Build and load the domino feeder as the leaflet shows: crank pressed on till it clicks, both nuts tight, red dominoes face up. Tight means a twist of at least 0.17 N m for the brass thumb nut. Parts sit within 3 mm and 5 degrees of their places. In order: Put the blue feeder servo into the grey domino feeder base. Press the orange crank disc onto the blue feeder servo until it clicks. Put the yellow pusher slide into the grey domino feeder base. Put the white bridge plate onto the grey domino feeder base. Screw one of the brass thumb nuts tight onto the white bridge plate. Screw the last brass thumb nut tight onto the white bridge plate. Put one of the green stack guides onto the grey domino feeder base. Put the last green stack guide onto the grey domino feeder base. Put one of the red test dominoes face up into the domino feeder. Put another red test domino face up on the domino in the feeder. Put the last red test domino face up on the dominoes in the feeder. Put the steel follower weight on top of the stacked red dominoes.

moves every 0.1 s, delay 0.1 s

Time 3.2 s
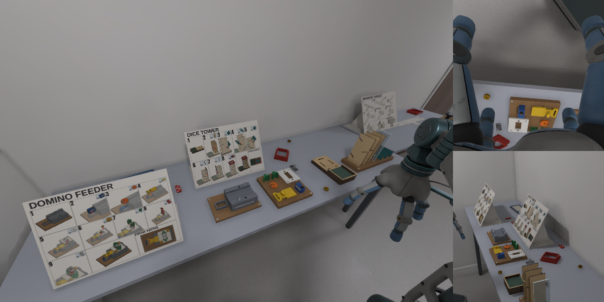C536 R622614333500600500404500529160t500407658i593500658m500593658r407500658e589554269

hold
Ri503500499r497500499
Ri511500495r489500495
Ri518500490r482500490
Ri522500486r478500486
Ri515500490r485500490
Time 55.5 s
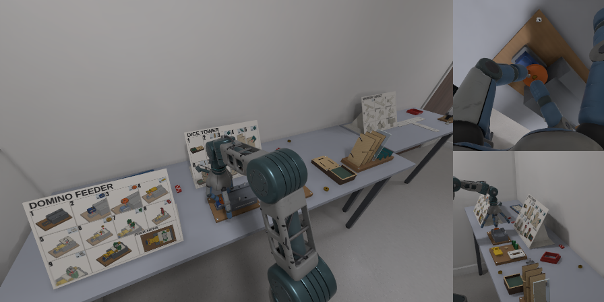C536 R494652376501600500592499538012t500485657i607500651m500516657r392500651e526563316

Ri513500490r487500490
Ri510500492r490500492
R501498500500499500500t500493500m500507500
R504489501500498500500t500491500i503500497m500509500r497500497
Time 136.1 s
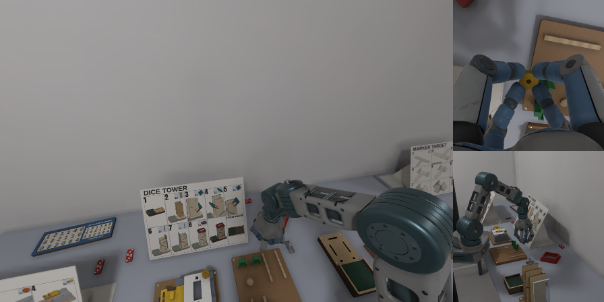C536 R538671335501600500465501406020t500481656i520500656m500520656r480500657e570563287

R466495467499470501500e492497486
R466495468499470501500
R465494468500470500500
R464494467500471500500
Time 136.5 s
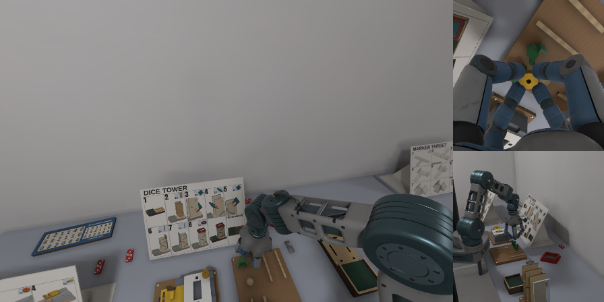C536 R523668321500600500510500400020t500481656i520500656m500520656r480500657e566561282

R463495466499472500500e487494501
R462494466499472500500e485494506
R461494468500473500500e482495506
R460494466500475500500e479497506
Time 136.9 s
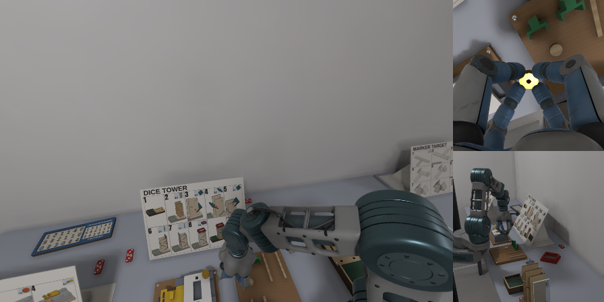C536 R507666307500600500550500413020t500481656i520500656m500520656r480500657e560558281

R459494465499476500500e475499506
R456494467499478500500e471502504
R456494469500480500500
R458494476500486500500
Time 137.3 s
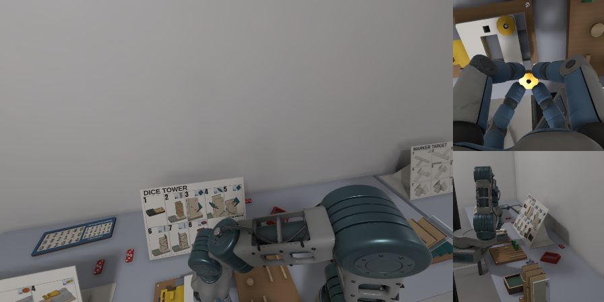C536 R488663292500600500577500436020t500481656i520500656m500520656r480500657e550558283

R462496487499493501500
R468504497499498501500
R474513502
R484519502
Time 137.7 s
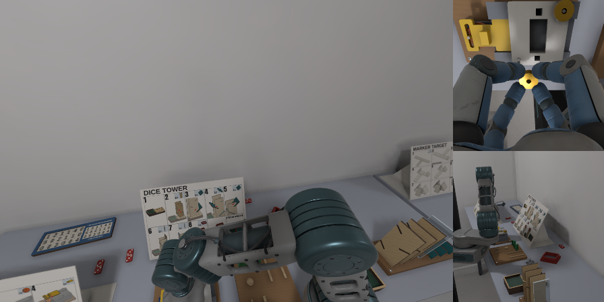C536 R473663287501600500583499444020t500481656i520500656m500520656r480500657e536561284

R494520501
R500513500
hold
hold
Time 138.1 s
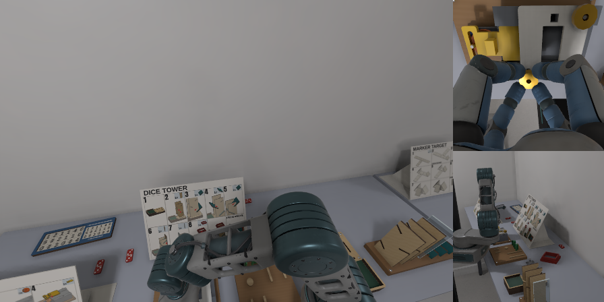C536 R470670288500600500583500444020t500481656i520500656m500520656r480500657e529564285

hold
R500501500
R500502500
R500503500
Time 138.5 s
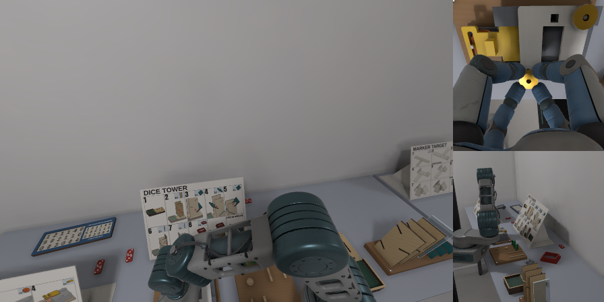C536 R470670288500600500583500444020t500481656i520500656m500520656r480500657e530564285

R500503500
R500503500
R500504500
R500504500
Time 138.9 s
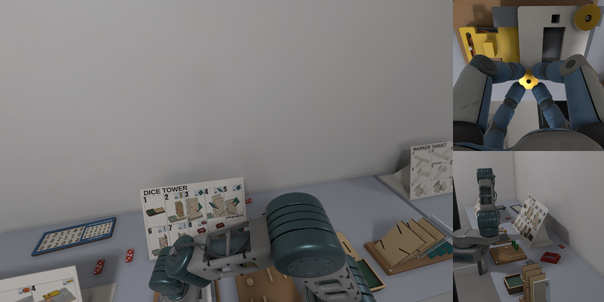C536 R470672288500600500583500444020t500481656i520500656m500520656r480500657e529564285

R500504500i490499495r512499494
R500504500
hold
hold
R500501500500513500500
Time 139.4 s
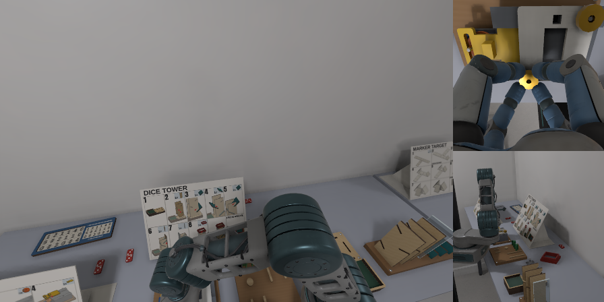C536 R470673288500600500583500444020t500481656i520500656m500520656r481500656e528565285

R500501500500529500500
R500501500500543500500
R500501500500551500500
R500501500500555500500e502505497
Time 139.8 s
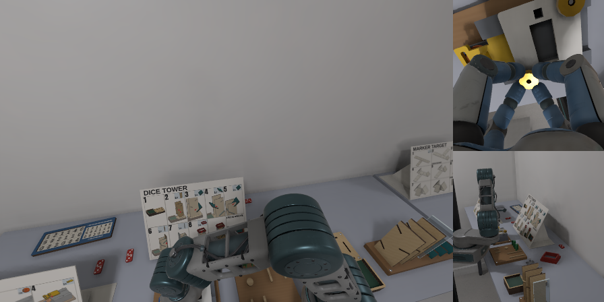C536 R470673288500600500556500417020t500481656i520500656m500520656r481500656e528565285

R500501500500556500500
R500501500500556500500
R500501500500556500500
R500501500500556500500
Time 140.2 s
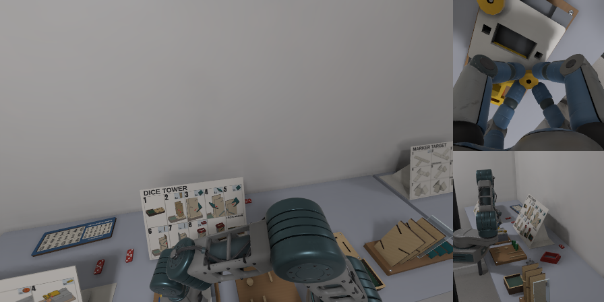C536 R470674288500600500478500402020t500481656i520500656m500520656r481500656e529567284

R500501500500556500500
R500501500499556500500
R499501500499556500500
R499501500500556500500
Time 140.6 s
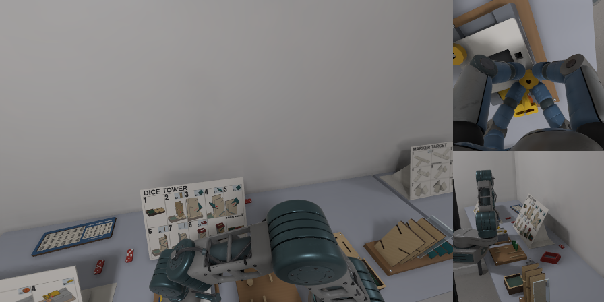C536 R470674288500600500413500450020t500481656i520500656m500520656r481500656e529567284

R499501500500556500500
R499501500500556500500t500506497i490499495m501490495r511499494
R500501500500556501500i490499495m501490495r511499494
R500501500500556501500i490499495m501490495r511499494e500499501
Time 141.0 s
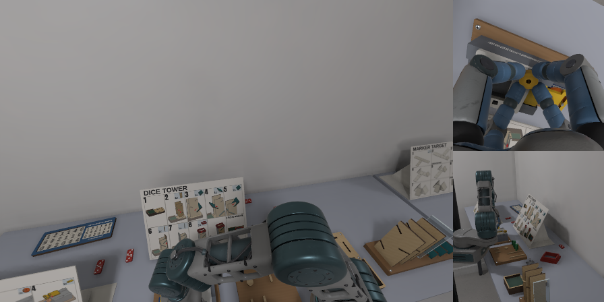C536 R470674288501600500405500530020t500481656i520500656m500520656r481500656e529568284

R500501500500556500500i490499496m501490496r511499495
R499501501499555500500i490499496m501489496r512499495
R500500500500555501500i490499496m501489496r512499495
R500500500500556501500i490499496r512499495e499499501
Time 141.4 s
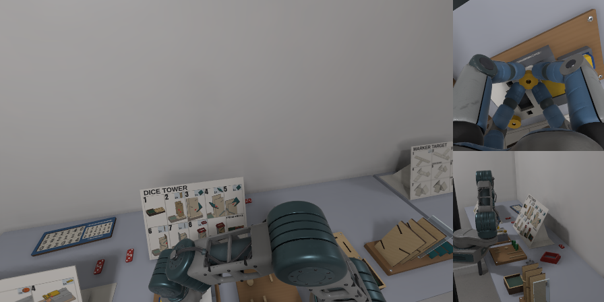C536 R470673288500600500458500591020t500481656i519500656m500520656r480500656e530568284

R500501500500556500500i490499496m501489495r512499495
R500501501500556500500i490498495m501489494r512499494
R500501500500556500500i490498495m501489494r512498494
R500501500500555500500i490498495m501489495r512498494
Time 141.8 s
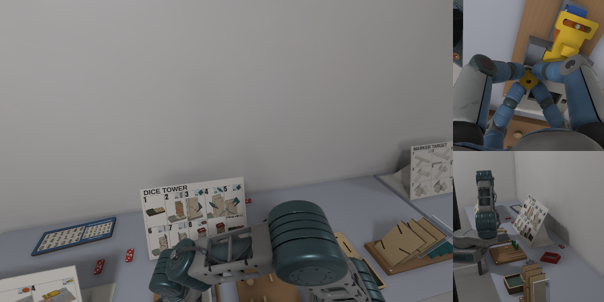C536 R470673288500600500539500592020t500481656i520500656m500520656r480500657e530567284

R500501500500553500500t500506498i490498495m501489495r512498494
R500500500500545501500i490498496m501489495r512498495
R500500500500534501500i490498496m501489495r511498495
R500501500500519500500i490498495m501489495r511498494
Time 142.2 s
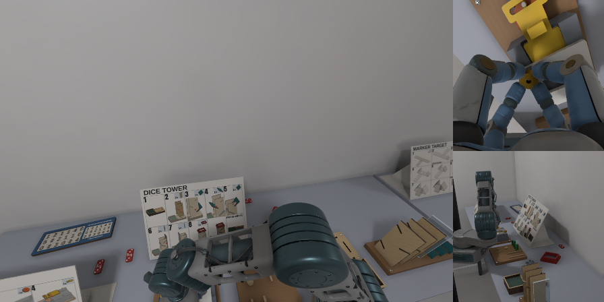C536 R470673288500600500592500540020t500481656i520500656m500520656r481500656e530568283

Ri490498495m501489495r512498494
Ri490498495m501489495r512498494
R500500500500500500500i490498495m501489495r511498494
Ri490498495m501489495r511498494
Ri490498495m501489495r511498495
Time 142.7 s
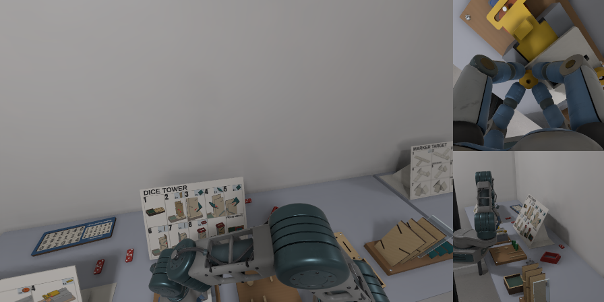C536 R470673288500600500597500523020t500481656i520500656m500520656r480500656e530568283

R500501500t500505498i492499496m501492496r509499496
Rt500502499i497500499m500497499r503500499
R500500500500499500500t500499500i501500500m500501500r499500500
Rt500497500i503500500m500503500r497500500
R500500500500497500500t500495500i505500500m500504500r496500500
R500500500500491500500
R500499500500482500500t500496500r497500500
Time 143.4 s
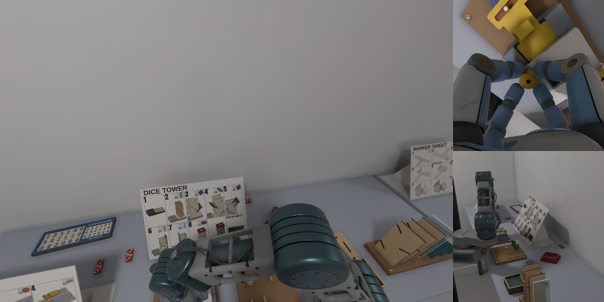C536 R470673288500600500597500526026t500478656i523500656m500523656r477500656e530568283

R500499500500470500500t500497501i502500501m500502501r497500501
R500499500500458500500i502500501m500502501
R500499500500449500500i502500501m500502501r498500501
R500500500500445500500t500499500m500502500
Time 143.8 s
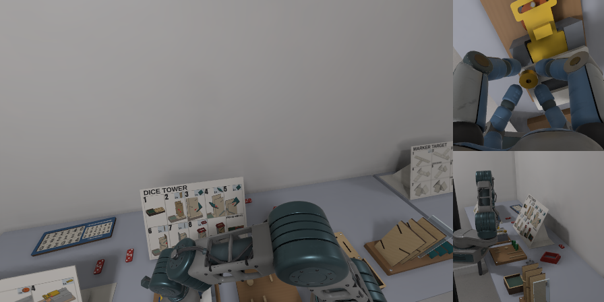C536 R470673288500600500577500564033t500473657i526500657m500526657r474500657e530567284

R500500500500443500500
R500500500500443500500i501500500m500501500r499500500
R500499500500443500500
R501500500500442499500
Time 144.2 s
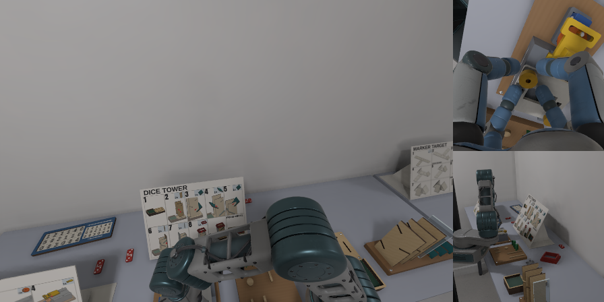C536 R470673288500600500505500600036t500472657i527500657m500527657r473500658e529566285

R500500500500442500500
R500500500500442500500
R500500500500442500500
R500500500501443500500
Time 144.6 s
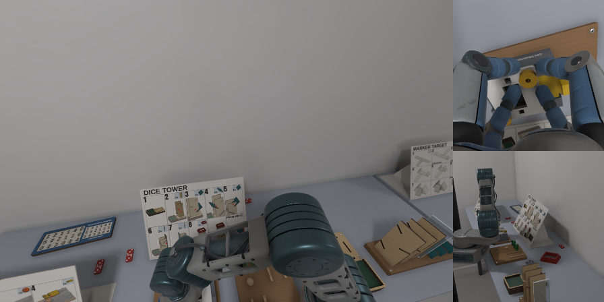C536 R470673288500600500427500568036t500472657i528500657m500527657r473500657e528564285

R500500500501443500500
R500499500500443500500
R500500500500442499500
R500500500501442499500
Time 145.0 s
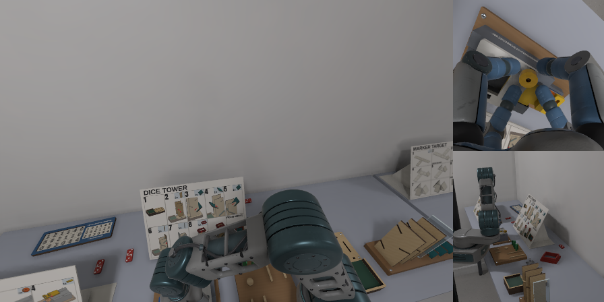C536 R470673288500600500401500490036t500472657i528500657m500527657r473500657e527563286

R500500500500443500500e501502499
R500499500500443500500
R501499500500442500500
R500500500500442500500
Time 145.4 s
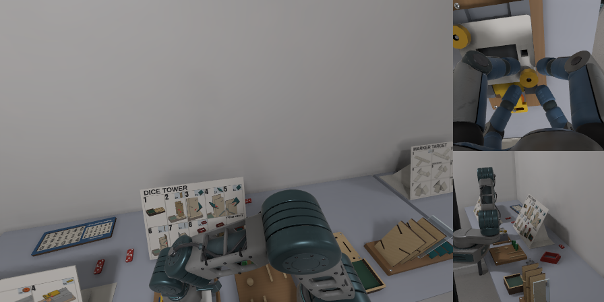C536 R470673288500600500443500418036t500472657i528500657m500527657r473500657e527564286

R500500500500443500500
R501500500501443500500
R500500500501442500500
R500501500500444500500
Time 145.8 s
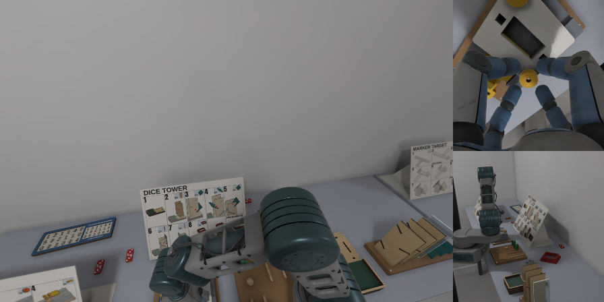C536 R470673288500600500525500403036t500472657i528500657m500527657r473500657e526563286

R500501500500453500500
R500501500500465500500
R500501500500481500500
R500500500
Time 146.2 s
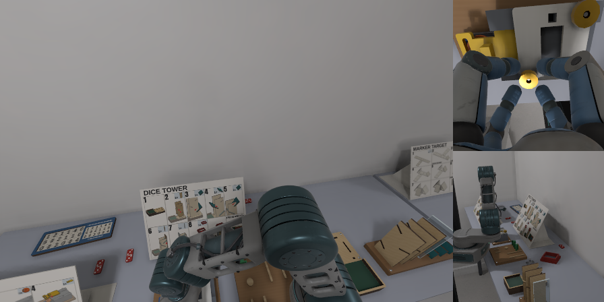C536 R470673288500600500582500442036t500472657i528500657m500527657r473500657e526562287

hold
R500500500500500500500
R500500500
hold
Rt500505500i494500500m500494500r506500500
Rt500503500i498500500m500498500r502500500
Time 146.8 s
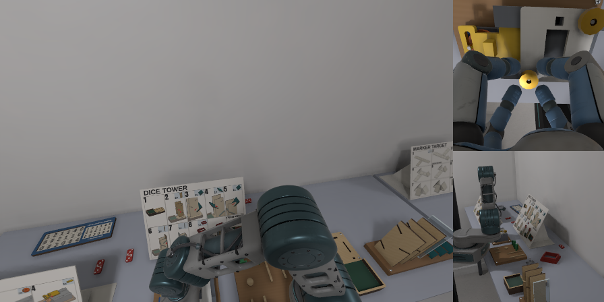C536 R470673288500600500585500447036t500472657i528500657m500527657r473500657e526562287

Rt500504499i493500498m500494498r507500498
R500500500500502500500t500505500i495500500m500495500r505500500
R500500500500504500500t500504500
R500500500500513500500t500504501i500500501m500502501r498500501
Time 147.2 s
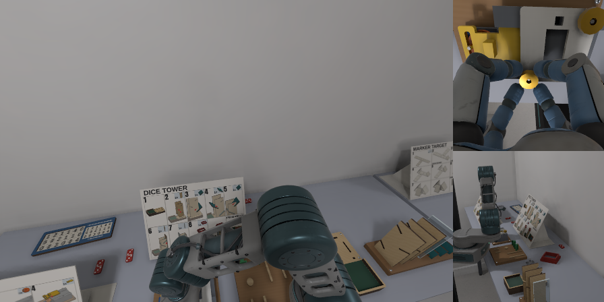C536 R470673288500600500584500446026t500477657i522500657m500522657r478500657e525562287

R500500500500524500500t500501500i499500499m500499499r501500499
R500500500500538500500t500503498i493500497m500493497r507500497
R501500499500550500500t500506496i488500494m500487494r512500494
R500500499500555500500t500508496i486500494m500486494r514500494e503504498
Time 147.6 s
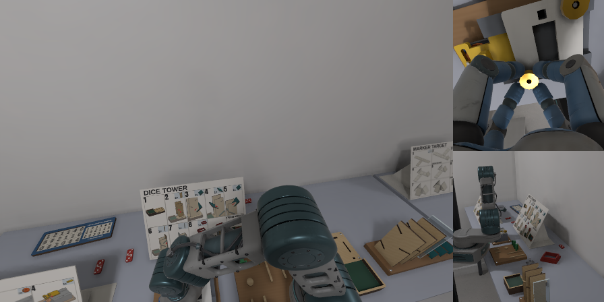C536 R470673288500600500561500420023t500480657i521500657m500522657r479500657e526562287

R500500500500556500500i487500494m500488495
R500499500500557500500t500507497r512500495
R500500500500557500500
R500500500500556500500
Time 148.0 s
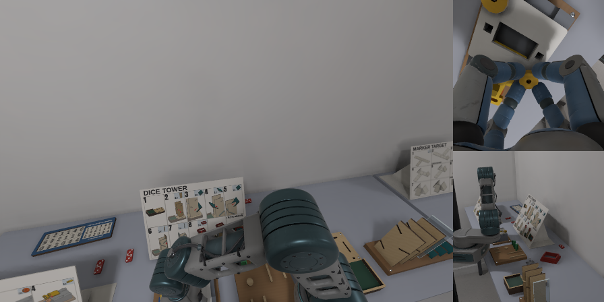C536 R470673288500600500482500402020t500481656i520500657m500520657r481500657e526563286

R500500500500556500500
R500500500500557500500
R500500500500557500500
R499500500500556500500
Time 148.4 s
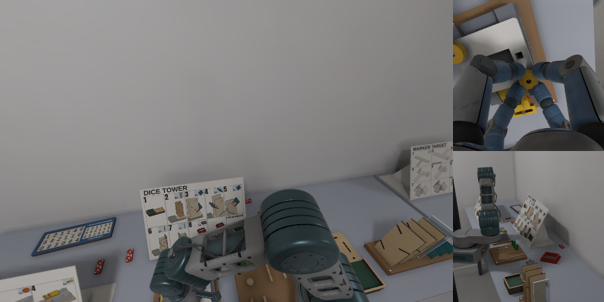C536 R470673288500600500415500448020t500481656i520500657m500520657r481500657e527564286

R499500500500556500500e503504498
R499500500500557500500
R500500500500557501500
R499500500500556501500
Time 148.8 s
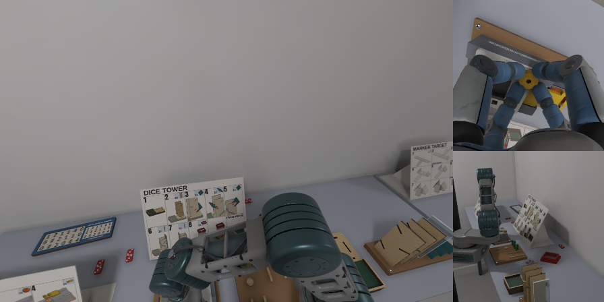C536 R470674288500600500404500529020t500481656i520500657m500520657r480500657e527565286

R499500500500556500500
R499500500500557500500
R500500501500557501500
R500500501500556501500
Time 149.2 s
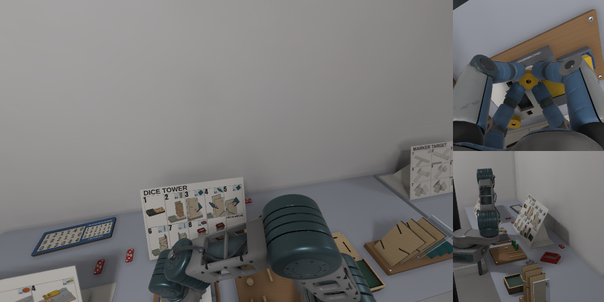C536 R470674288501600500458500591020t500481656i519500657m500520657r480500657e528565285

R500500501499556500500e503505499
R500500501499557500500
R500500500500557501500
R500500500501557500500i488499494m501489495r512499494
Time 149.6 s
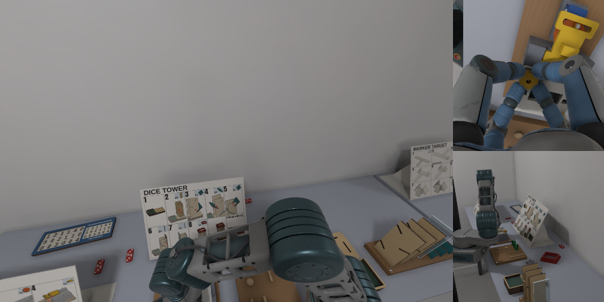C536 R470673288500600500540500592020t500481656i519500657m500520657r480500657e529567285

R500500500500555500500
R500500500500546500500i488499494m501489495r512499494
R500500500500534500500i488499494m501489495r512499494
R500500500500519500500i488499494m501489495r512499494
